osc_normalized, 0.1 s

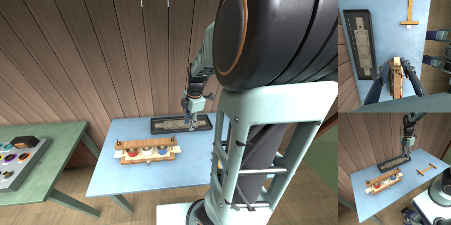R 422 -12 251, 0 0 -100, -96 -27 0, 41. Base. Camera 3 128 718, 74 -6 -67, -8 -100 0

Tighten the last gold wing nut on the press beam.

[0.000, -0.033, 0.014, 0.000, 0.000, 0.000, 0.41, 0.000, 0.000, 0.000]
